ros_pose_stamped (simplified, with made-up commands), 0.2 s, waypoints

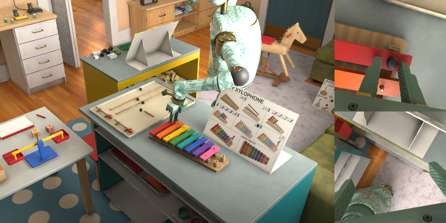R 327 -363 382, 41 -2 -91, -2 -100 1, 110. L 350 518 68, 16 -13 -98, -64 -77 0, 26. Base. Camera 258 2058 1127, 7 -83 -55, -100 -8 0
right_pose: {position: {x: 0.3267, y: -0.3629, z: 0.3822}, orientation: {x: 0.978, y: -0.010, z: 0.209, w: 0.007}}
right_gripper: {position: 0.1100}
left_pose: {position: {x: 0.3500, y: 0.5176, z: 0.0685}, orientation: {x: 0.934, y: -0.340, z: 0.099, w: 0.035}}
left_gripper: {position: 0.0264}
base: {forward: 0.0000, left: 0.0000, turn_left: 0.000}

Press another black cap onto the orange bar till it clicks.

right_pose: {position: {x: 0.3265, y: -0.3637, z: 0.3825}, orientation: {x: 0.978, y: -0.011, z: 0.210, w: 0.007}}
left_pose: {position: {x: 0.3511, y: 0.5160, z: 0.0774}, orientation: {x: 0.934, y: -0.341, z: 0.099, w: 0.035}}
base: {forward: -0.0001, left: 0.0000, turn_left: 0.000}
